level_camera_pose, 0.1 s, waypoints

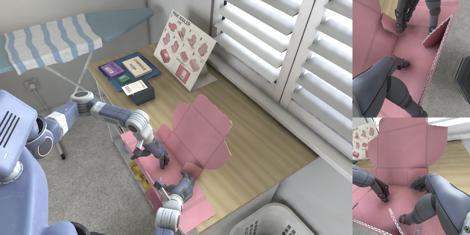R -16 973 590, -35 65 68, 85 -9 53, 75, tips 15 4 126, 21 94 126, 4 95 125, -12 97 122, -28 97 106. L -123 975 678, -39 92 3, -92 -39 4, 96, tips 16 22 119, 21 -112 122, 4 -113 121, -12 -114 118, -28 -111 97. Base. Camera 1773, -1 72 69, 100 1 0
R496743397465565568585491553075t500500500i500500500m500500500r500500500l500500500 L469744420461592503408461504096t500500500i500500500m500500500r500500500l500500500 B500500500

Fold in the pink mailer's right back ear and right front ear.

R506742383464564568585491553096t500485498i500510499m500507500r500506500l500504498 L469746420456590503410456505096t498498500i500496497m499480494r500499499l500499500
